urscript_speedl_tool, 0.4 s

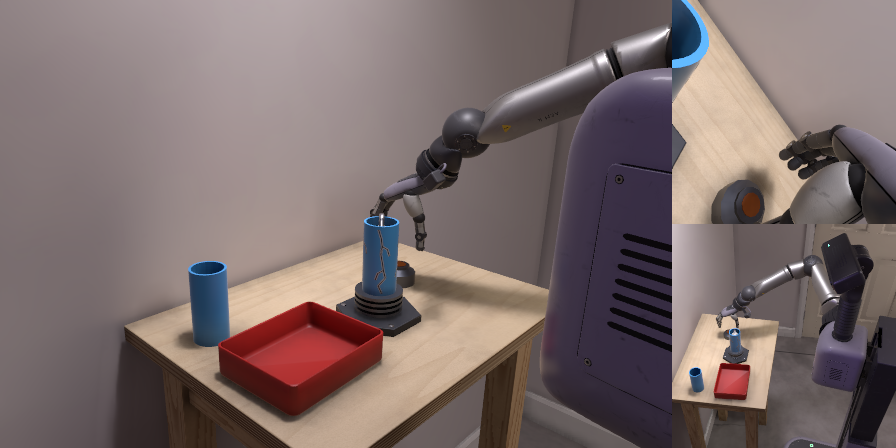R 102 300 848, 0 100 0, -78 0 62, 67, tips 13 -1 105, 17 79 105, 3 79 106, -11 79 102. Base. Camera 380, 0 31 95, 100 -1 0

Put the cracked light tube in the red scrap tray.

speedl(in_tool([0.193, -0.073, -0.146, 0.00, 0.00, 0.00]), a=5)
rq_move(41)
set_thumb([0.000, 0.000, 0.000])
set_index([0.000, 0.000, 0.000])
set_middle([0.000, 0.000, 0.000])
set_ring([0.000, 0.000, 0.000])
set_base([0.000, 0.000, 0.000])
